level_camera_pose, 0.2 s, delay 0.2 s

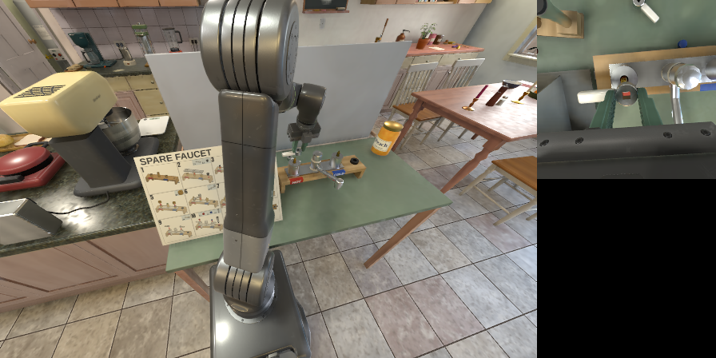R 124 441 604, -5 98 20, 97 0 24, 30. Base. Head -14 46. Camera 662, 0 72 70, 100 0 0
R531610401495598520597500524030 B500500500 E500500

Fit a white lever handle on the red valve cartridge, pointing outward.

R530611400495598520597500524000
